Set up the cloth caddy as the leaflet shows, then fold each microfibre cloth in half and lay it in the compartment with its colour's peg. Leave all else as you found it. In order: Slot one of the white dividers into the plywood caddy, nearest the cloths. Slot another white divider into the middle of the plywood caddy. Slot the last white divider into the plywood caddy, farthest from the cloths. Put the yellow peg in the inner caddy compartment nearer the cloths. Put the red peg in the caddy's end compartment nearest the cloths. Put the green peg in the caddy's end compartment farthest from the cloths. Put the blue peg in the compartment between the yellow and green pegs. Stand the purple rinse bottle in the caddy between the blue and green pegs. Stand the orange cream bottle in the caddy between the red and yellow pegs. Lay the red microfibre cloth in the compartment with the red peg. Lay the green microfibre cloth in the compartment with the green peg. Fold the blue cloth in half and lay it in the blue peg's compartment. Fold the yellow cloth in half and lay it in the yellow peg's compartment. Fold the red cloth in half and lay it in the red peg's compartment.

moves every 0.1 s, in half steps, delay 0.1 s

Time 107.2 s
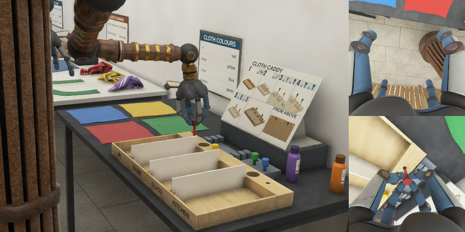C516 R526639714513599508593485535020t500481678i520499678m501520678r481501678e421559668 L368599747500600500599500486196t500610679i610500679m500390679r390500679e273546707

R500508498
R500508498
R500508498
R500510498
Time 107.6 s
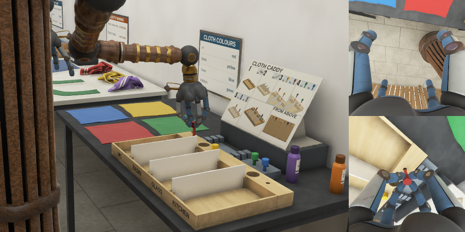C516 R526641715513599507593486535020t500481678i520499678m501520678r481501677e422560668 L368599747500600500599500486196t500610679i610500679m500390679r390500679e273546707

R500510498
R502508498500500500500
R502508498t501514492i478500487m500480489r519500489
R502508496
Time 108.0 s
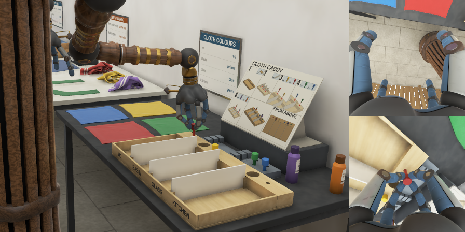C516 R526644715513599507593486535020t500481678i520499678m501520678r481501677e423561668 L368599747500600500599500486196t500610679i610500679m500390679r390500679e273546707

R500508496
R500510496
R500510498
R500510498
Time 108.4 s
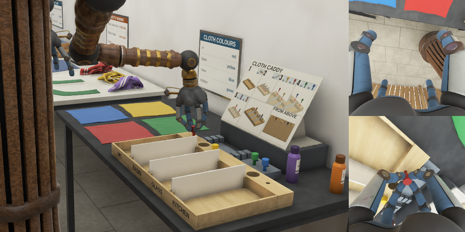C516 R526646715513599507593486535020t500481678i520499678m501520678r481501678e423562667 L368599747500600500599500486196t500610679i610500679m500390679r390500679e273546707

R500508496
R502508496e504498504
R502510498
R500510498
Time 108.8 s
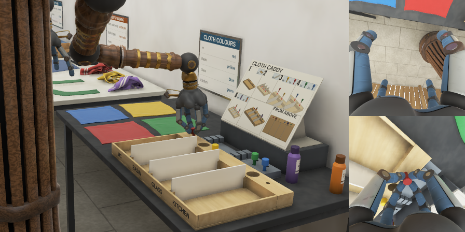C516 R526648715513599507593486535020t500481678i520499678m501520678r481501678e424562667 L368599747500600500599500486196t500610679i610500679m500390679r390500679e273546707

R500508496
R500508496
R500508498t501514492r518499490
R500508498
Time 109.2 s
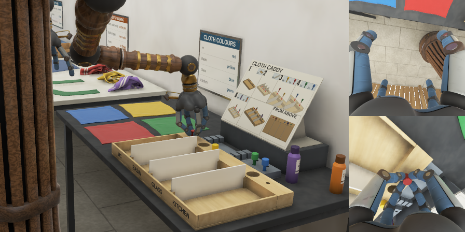C516 R526651715513599507593486535020t500481678i520499678m501520678r481501678e424563667 L368599747500600500599500486196t500610679i610500679m500390679r390500679e273546708

R502510498
R502510498
R500506496
R500498496
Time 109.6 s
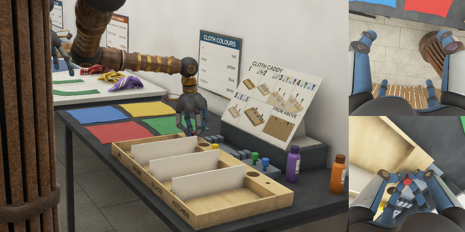C516 R526652715513599507593486535020t500481678i520499678m501520678r481500678e424564666 L368599747500600500599500486196t500610679i610500679m500390679r390500679e273546708

hold
hold
hold
hold
hold
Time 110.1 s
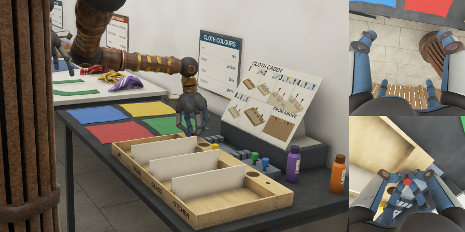C516 R526652715513599507593486535020t500481678i520499678m501520678r481500678e424564666 L368599747500600500599500486196t500610679i610500679m500390679r390500679e273546708

R500500498
R500502498
hold
R502504496
hold
R500506498
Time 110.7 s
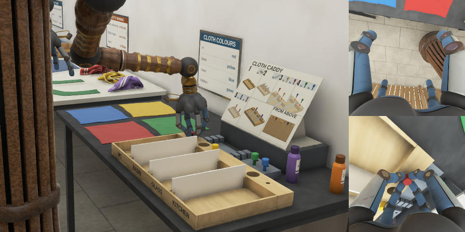C516 R526652715513599507593486535020t500481678i520499678m501520678r481500678e424564666 L368599747500600500599500486196t500610679i610500679m500390679r390500679e273546708

hold
R500508496
Rt501514492r519499489
Rt501514492
Rt501514492
Rt501514492
Rt501511494i483500490m501485492r514499492
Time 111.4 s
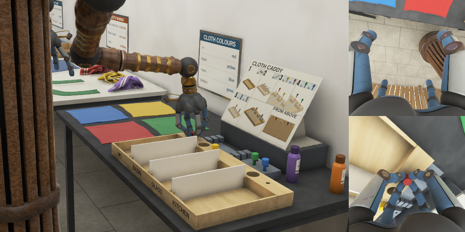C516 R526653715513599507593485535020t500481678i520500678m501520678r481501678e424565666 L368599747500600500599500486196t500610679i610500679m500390679r390500679e273546708

R502506496t500504498i494500497m500495498r505500498
Rt500499500i501500500m500501500r499500500
R500504498t500499500i501500500m500501500r499500500
R500502498t500498500i502500500m500501500r498500500
Rt500498500i502500500m500502500r498500500
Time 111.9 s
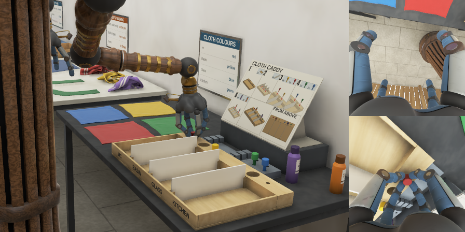C516 R526653715513599507593486535024t500479678i522500678m501523678r479501678e424565666 L368599747500600500599500486196t500610679i610500679m500390679r390500679e273546708

R502498496t500497500i502500500r498500500
hold
Rt500498500r498499500
Ri501500500
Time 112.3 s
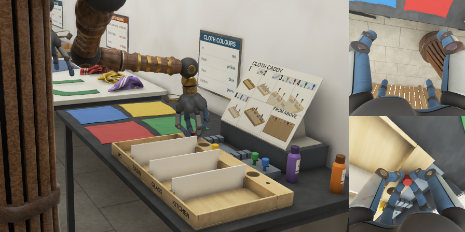C516 R526653715513599507593486535028t500477678i524500678m501524678r477501678e424565666 L368599747500600500599500486196t500610679i610500679m500390679r390500679e273546708

Rt500499500
Ri501500500m499501500r498500500
R500496498t500499500
R500490498r499500501
